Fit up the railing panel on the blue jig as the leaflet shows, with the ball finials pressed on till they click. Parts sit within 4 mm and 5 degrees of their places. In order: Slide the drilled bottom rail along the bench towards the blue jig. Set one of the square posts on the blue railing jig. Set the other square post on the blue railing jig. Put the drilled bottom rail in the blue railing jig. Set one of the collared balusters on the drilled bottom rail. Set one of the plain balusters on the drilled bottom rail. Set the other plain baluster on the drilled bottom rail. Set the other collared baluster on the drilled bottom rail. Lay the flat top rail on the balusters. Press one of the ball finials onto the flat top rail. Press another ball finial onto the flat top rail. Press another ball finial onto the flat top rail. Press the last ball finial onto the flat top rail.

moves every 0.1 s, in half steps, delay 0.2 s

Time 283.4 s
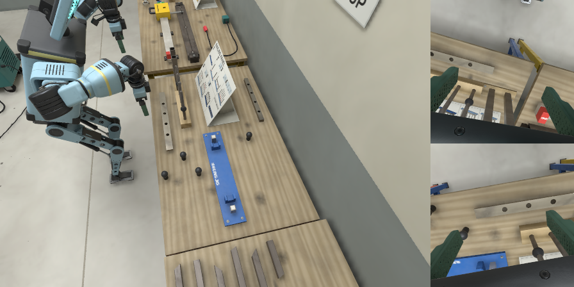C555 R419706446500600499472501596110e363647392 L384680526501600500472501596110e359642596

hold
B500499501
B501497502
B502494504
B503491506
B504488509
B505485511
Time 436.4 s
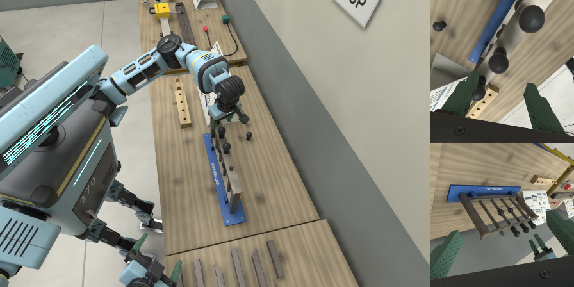C555 R462679285513565575423459549110e385638211 L506684400490598517416501446060e462637448

B504527473
B505530469
B506532467
B506532467
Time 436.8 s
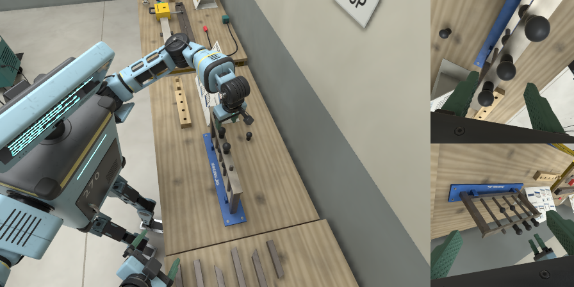C555 R461679289519565574428459555110e378638221 L514684400491598518412501453060e473637451

B505531468
B504527472
B504523476
B503517482
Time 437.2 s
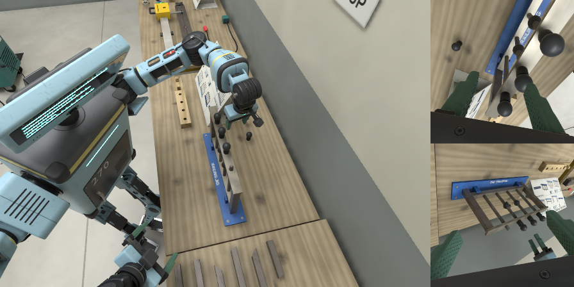C555 R460679293525565572433459561110e371638234 L523684399493598518408500461060e488637454

B502509490
hold
hold
hold
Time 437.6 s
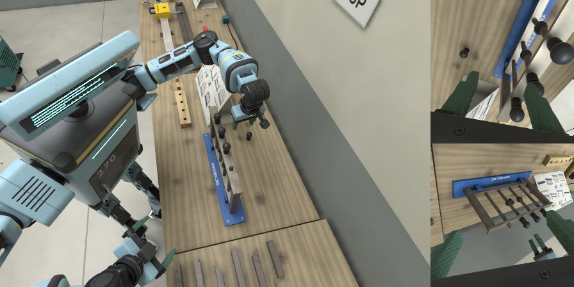C555 R460679295529565570436459565110e369638238 L527684398494598519406500465060e494637454

hold
hold
hold
hold
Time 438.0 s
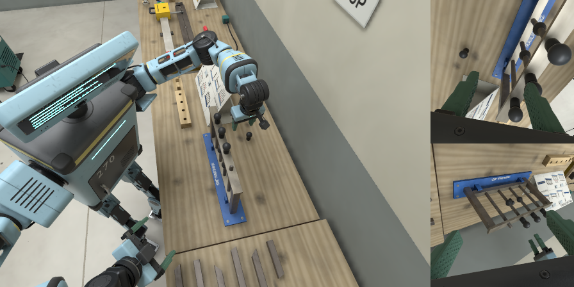C555 R460679294529565570436459564110e368638238 L527684397494598519406501465060e493637454

hold
L506516511
L513536523
L517558535
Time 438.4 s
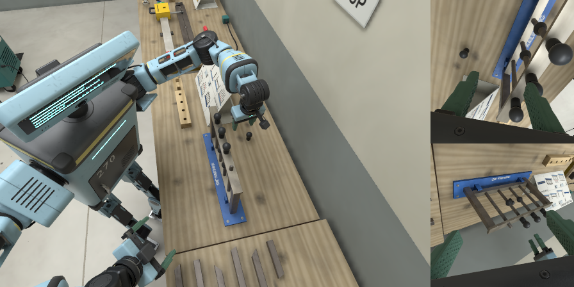C555 R460679294529565570436459564110e369638238 L527684398494598519406501465060e493638455

L520572542
L524580547
L525582549
L525584552
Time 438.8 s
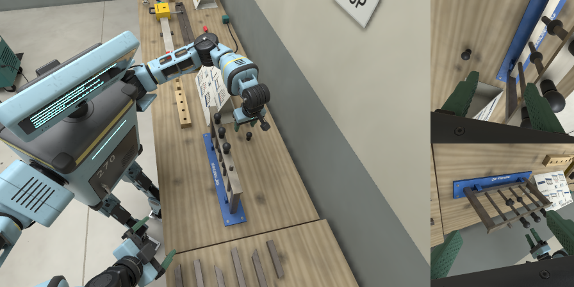C555 R460679294529565570436459564110e369638238 L531698406494598519406501465060e494645461

L524584554e495530526
L524582554
L523578556500500500500
L524578560
